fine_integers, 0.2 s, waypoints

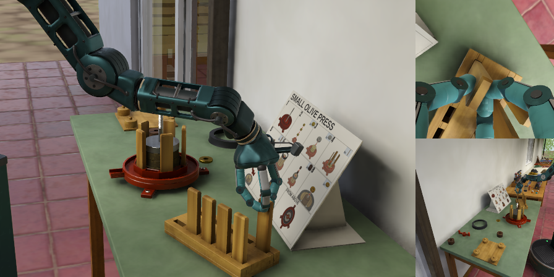R 256 -527 140, -9 -25 -96, -94 34 0, 5, tips 0 -19 153, 6 3 149, -6 3 149. Base. Camera -814 -987 723, 82 46 -35, 50 -87 3
25558,-52703,14040,16773,-23809,2250,508,0,-1879,15270,603,348,14863,-587,339,14881,0,0,0

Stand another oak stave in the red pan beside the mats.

25544,-52649,15448,16768,-23805,2219,2335,0,1417,13128,-1961,-1231,12580,1931,-1243,12547,-3,0,-1
